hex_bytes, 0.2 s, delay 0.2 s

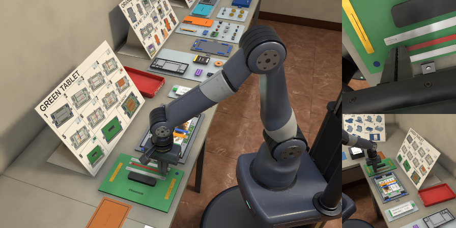R -27 870 664, 0 100 0, -94 0 34, 2. Camera 1673, 0 68 73, 100 0 0

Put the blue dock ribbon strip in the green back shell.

8008077D8800800800E85
